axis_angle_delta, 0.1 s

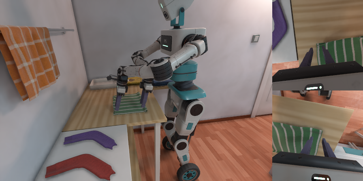R 353 130 842, 22 -6 -97, 3 100 -5, 41. L 532 127 843, 27 -5 -96, -3 -100 4, 41. Base. Camera 518 985 1322, -13 -91 -40, -98 17 -6

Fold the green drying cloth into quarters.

right position: 0.2 -0.5 0.0; rotation: 0.00 0.00 -1.00 0.5
left position: 0.2 -0.8 0.0; rotation: 0.01 -0.04 -1.00 0.5
base: 0.0 0.0 0.0
